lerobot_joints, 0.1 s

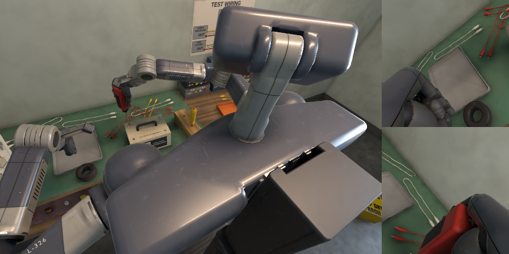R joints 0 93 -80 75 59 -69 56, 550 149 264, 6 14 -99, 91 40 12, 36, tips 16 13 124, 22 64 127, 4 64 126, -12 55 122, -28 56 109. L joints 101 91 -81 120 82 -63 22, 394 368 219, 0 0 -100, -100 1 0, 0, tips 21 -44 80, 18 -47 124, 6 -43 74, -10 -40 66, -22 -39 59. Torso joints 529. Base. Camera -118 230 789, 57 -38 -73, -48 -87 8
{"right_j1.pos": 0.0, "right_j2.pos": 92.7, "right_j3.pos": -80.0, "right_j4.pos": 74.5, "right_j5.pos": 58.6, "right_j6.pos": -68.9, "right_j7.pos": 55.8, "right_grip.pos": 37, "right_thumb_x.pos": 15.8, "right_thumb_y.pos": 13.4, "right_thumb_z.pos": 124.2, "right_index_x.pos": 21.8, "right_index_y.pos": 64.2, "right_index_z.pos": 126.5, "right_middle_x.pos": 4.3, "right_middle_y.pos": 64.2, "right_middle_z.pos": 126.2, "right_ring_x.pos": -12.4, "right_ring_y.pos": 54.6, "right_ring_z.pos": 121.6, "right_little_x.pos": -27.7, "right_little_y.pos": 56.4, "right_little_z.pos": 109.3, "left_j1.pos": 100.7, "left_j2.pos": 90.5, "left_j3.pos": -81.0, "left_j4.pos": 120.0, "left_j5.pos": 81.7, "left_j6.pos": -62.6, "left_j7.pos": 21.8, "left_grip.pos": 0, "left_thumb_x.pos": 21.4, "left_thumb_y.pos": -43.8, "left_thumb_z.pos": 80.3, "left_index_x.pos": 17.6, "left_index_y.pos": -47.5, "left_index_z.pos": 124.5, "left_middle_x.pos": 6.1, "left_middle_y.pos": -43.4, "left_middle_z.pos": 74.2, "left_ring_x.pos": -9.8, "left_ring_y.pos": -40.3, "left_ring_z.pos": 66.0, "left_little_x.pos": -22.2, "left_little_y.pos": -38.8, "left_little_z.pos": 59.5, "t1.pos": 529.3, "forward.pos": 0.0, "left.pos": 0.0, "turn_left.pos": 0.0}

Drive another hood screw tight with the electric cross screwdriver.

{"right_j1.pos": -0.1, "right_j2.pos": 91.9, "right_j3.pos": -80.6, "right_j4.pos": 74.3, "right_j5.pos": 58.3, "right_j6.pos": -68.4, "right_j7.pos": 56.0, "right_grip.pos": 22, "right_thumb_x.pos": 20.1, "right_thumb_y.pos": 49.4, "right_thumb_z.pos": 115.1, "right_index_x.pos": 20.2, "right_index_y.pos": 42.2, "right_index_z.pos": 118.4, "right_middle_x.pos": 4.6, "right_middle_y.pos": 51.4, "right_middle_z.pos": 121.4, "right_ring_x.pos": -12.1, "right_ring_y.pos": 54.8, "right_ring_z.pos": 121.3, "right_little_x.pos": -27.6, "right_little_y.pos": 56.3, "right_little_z.pos": 109.3, "left_j1.pos": 100.5, "left_j2.pos": 90.6, "left_j3.pos": -81.0, "left_j4.pos": 119.8, "left_j5.pos": 81.8, "left_j6.pos": -62.7, "left_j7.pos": 21.7, "left_grip.pos": 0, "left_thumb_x.pos": 22.0, "left_thumb_y.pos": -44.7, "left_thumb_z.pos": 81.2, "left_index_x.pos": 16.9, "left_index_y.pos": -48.1, "left_index_z.pos": 124.2, "left_middle_x.pos": 6.1, "left_middle_y.pos": -43.4, "left_middle_z.pos": 74.1, "left_ring_x.pos": -9.8, "left_ring_y.pos": -40.2, "left_ring_z.pos": 66.2, "left_little_x.pos": -22.4, "left_little_y.pos": -39.0, "left_little_z.pos": 59.6, "t1.pos": 528.8, "forward.pos": 0.0, "left.pos": 0.0, "turn_left.pos": 0.0}
